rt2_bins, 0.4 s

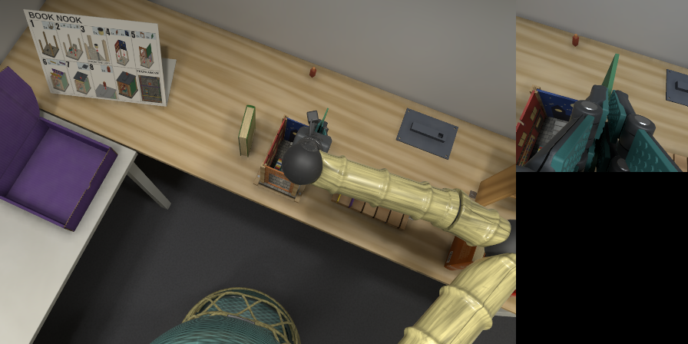R 687 -62 352, 67 -9 -73, -14 -99 0, 3. Base. Camera 251 -23 1332, 28 8 -96, 27 -96 0

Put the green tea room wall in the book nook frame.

0 128 128 121 128 128 128 255 128 128 128
